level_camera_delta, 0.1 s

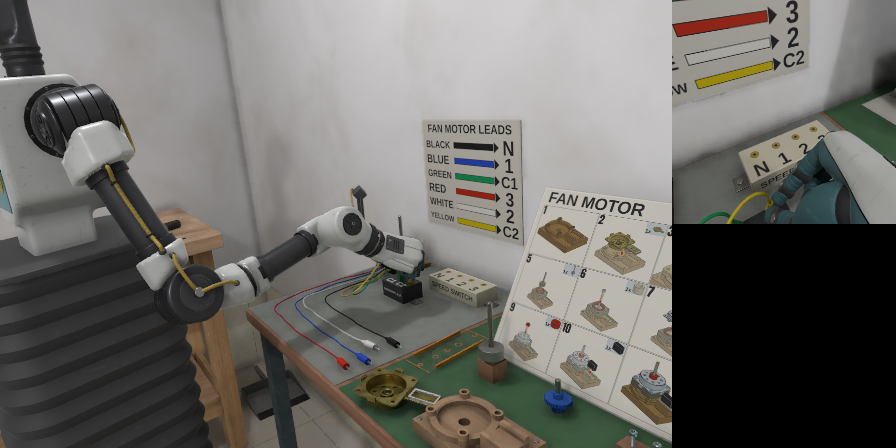R 116 406 1054, 16 77 62, 97 0 -25, 0, tips 17 37 125, 16 53 125, 7 44 67, -10 42 59, -21 41 54. Base. Camera 480, -3 26 96, 99 12 0

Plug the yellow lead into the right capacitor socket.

R497493489491497498501t501496500i500504500m500500500r500500500l501499499 B500500500
